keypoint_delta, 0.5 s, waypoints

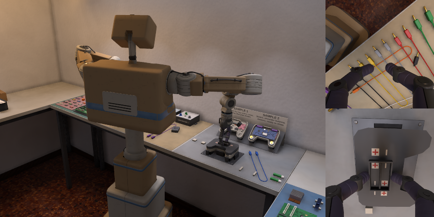R 343 720 1401, 0 100 0, -63 1 -78, 34, tips 0 -25 146, 0 26 147. L -309 652 1773, 0 100 0, -28 0 96, 18, tips 0 18 146, 0 -17 146. Base. Camera 793, 0 35 94, 100 0 0

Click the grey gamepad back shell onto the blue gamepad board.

R499506500492499489510499512t500505499i500493498 L500500500501500496499500505t500500500i500501500 B500500500
